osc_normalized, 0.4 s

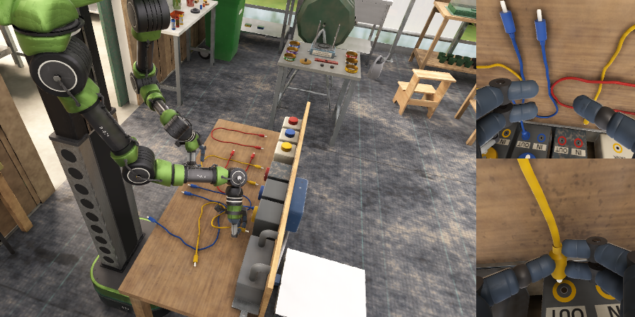R 551 -85 861, 26 -1 -97, 1 100 -1, 6, tips 0 -9 125, 12 13 131, -12 15 131. L 299 143 939, 34 -12 -93, 10 99 -10, 31, tips 0 25 129, 12 -23 130, -12 -23 130. Base. Camera 654 -804 1895, -14 73 -67, 96 26 8

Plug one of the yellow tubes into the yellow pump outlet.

[0.010, 0.000, 0.004, 0.000, 0.001, 0.008, 1.00, 0.000, 0.000, 0.000, 0.000, 0.000, 0.000, 0.000, 0.000, 0.000, 0.000, 0.000, 0.000, 0.000, 0.000, 0.000, 0.51, 0.000, 0.000, 0.000, 0.000, 0.000, 0.000, 0.000, 0.000, 0.000, 0.000, 0.000, 0.000]
